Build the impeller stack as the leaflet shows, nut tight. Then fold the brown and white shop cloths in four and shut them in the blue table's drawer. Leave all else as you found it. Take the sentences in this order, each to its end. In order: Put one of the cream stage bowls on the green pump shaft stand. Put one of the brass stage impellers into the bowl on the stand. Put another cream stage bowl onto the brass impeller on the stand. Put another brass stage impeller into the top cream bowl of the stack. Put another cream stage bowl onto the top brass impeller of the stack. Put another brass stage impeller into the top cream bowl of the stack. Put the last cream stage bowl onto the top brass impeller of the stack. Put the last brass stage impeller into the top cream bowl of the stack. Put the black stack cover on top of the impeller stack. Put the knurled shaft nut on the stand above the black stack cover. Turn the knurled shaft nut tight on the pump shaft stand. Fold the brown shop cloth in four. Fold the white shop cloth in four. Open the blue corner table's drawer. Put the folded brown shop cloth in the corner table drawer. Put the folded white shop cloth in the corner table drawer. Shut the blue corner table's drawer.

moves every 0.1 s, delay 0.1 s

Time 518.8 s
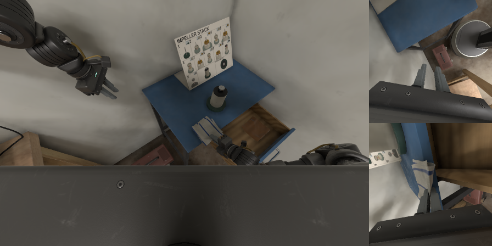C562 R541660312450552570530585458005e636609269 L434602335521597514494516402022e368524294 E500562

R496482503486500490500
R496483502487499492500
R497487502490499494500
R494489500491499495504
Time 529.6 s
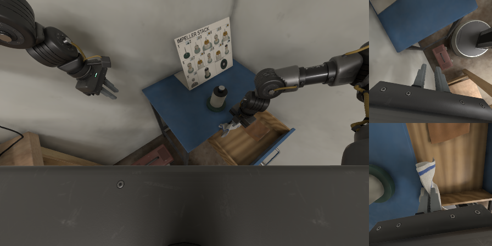C563 R571652325496600506558508419003e625550313 L434602335521597514494516402022e368524294 E500562

R504482494
R506480492
R508480490
R509482488
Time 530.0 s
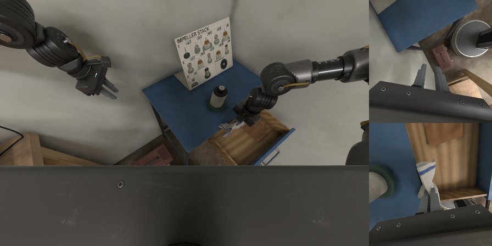C563 R573645323496600506558507419003e627545311 L434602335521597514494516402022e368524294 E500562

R509486488
R508489488
R506493491
R504495494
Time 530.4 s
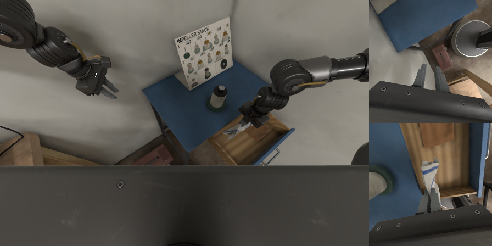C562 R577639318496600506558507419003e632541307 L434602335521597514494516402022e368524294 E500562

hold
R501499499
hold
hold
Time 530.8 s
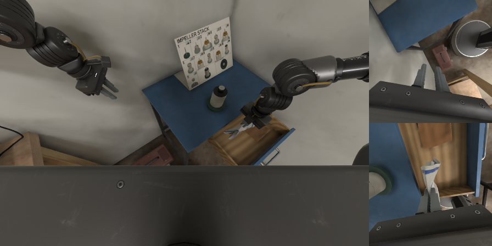C563 R577639317496600505558507419003e633541306 L434602335521597514494516402022e368524294 E500562

hold
hold
hold
hold
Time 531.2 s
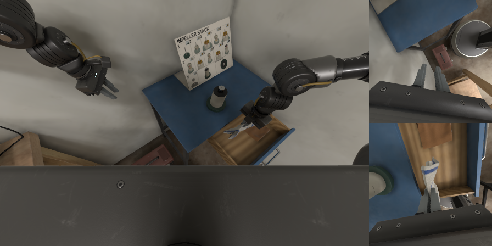C562 R577639317496600505558507419003e633541306 L434602335521597514494516402022e368524294 E500562

hold
hold
hold
hold
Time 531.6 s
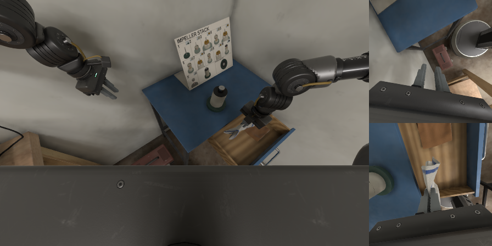C562 R577639317496600505558507419003e633541306 L434602335521597514494516402022e368524294 E500562

hold
hold
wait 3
R500503500
R500507500501500500500
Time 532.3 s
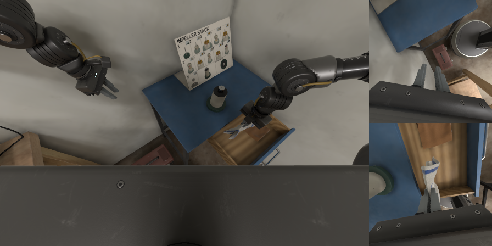C562 R577639317496600505558507419003e633541306 L434602335521597514494516402022e368524294 E500562

R500513500502500501500
R499518501
R498522503503500503500e502517500
R496522506506500504500
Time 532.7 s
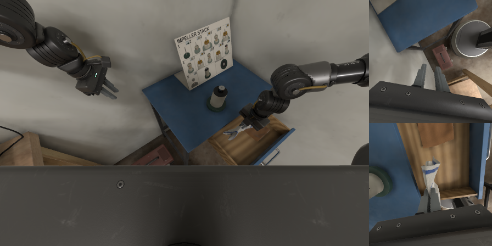C562 R577643317495600507558509419003e633545306 L434602335521597514494516402022e368524294 E500562

R493521509509500506500
R491520511510500507500
R492519510510500508500
R495517507509500507500
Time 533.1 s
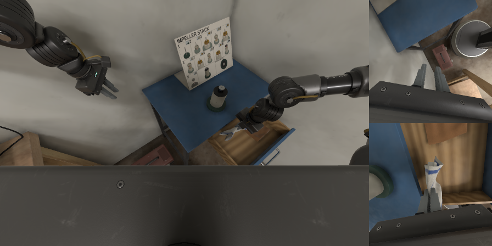C562 R575652321488598517557521421003e636553304 L434602335521597514494516402022e368524294 E500562

R500515501508500506500
R504513496506500504500
R506513492504500503500
R507513490503500502500
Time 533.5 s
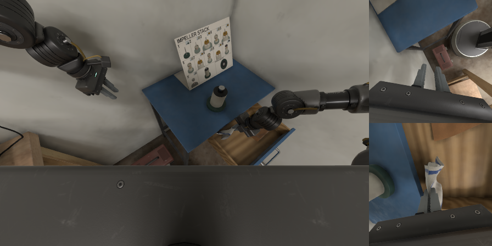C563 R574659322481594527555533423003e642561296 L434602335521597514494516402022e368524294 E500562

R507514489
R508515489
R508516488
R509517487499500499500
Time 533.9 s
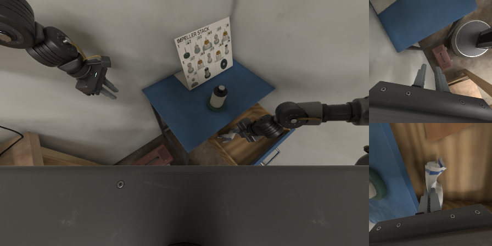C562 R578665317479593529554536424003e647567288 L434602335521597514494516402022e368524294 E500562

R509517487497500498500e501506497
R510518487496500498500e499504500
R509519487495500497500e496506503
R509520487494500496500e495511502
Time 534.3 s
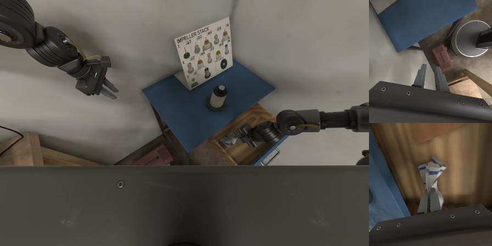C562 R581671313481595526555532423003e647569287 L434602335521597514494516402022e367524294 E500562

R510520487494500495500e496514500
R510519486493500495500e496513501
R511518485493500494500e493509506
R510516485492500494500
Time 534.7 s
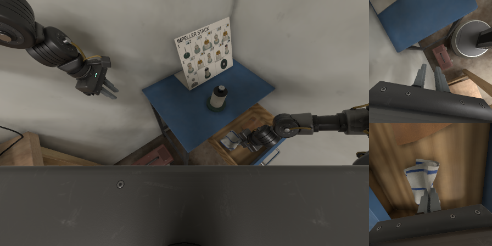C562 R585679307487597518557522421003e645574287 L434602335521597514493516402022e368524294 E500562

R511515485492500494500
R510513486493500495500
R508509489494500496500
R506506492496500497500
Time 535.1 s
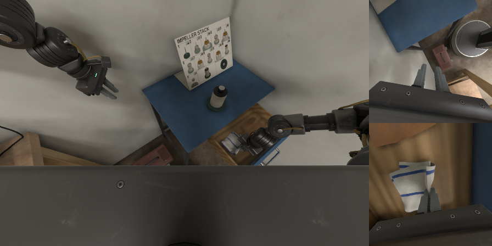C563 R589685301494599508558510419004e642577290 L434602335521597514494516402022e368524294 E500562

R503504496
R502503498499500499500
hold
hold
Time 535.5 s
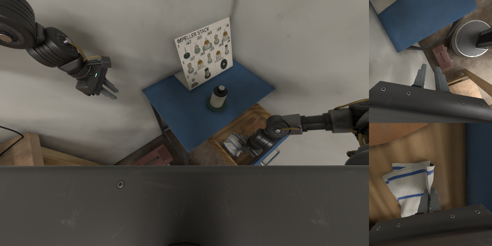C562 R590687299497600505558506419004e641577292 L434602335521597514494516402022e368524294 E500562

R500500500
R500500500500500500526
hold
R501500498
R502499498
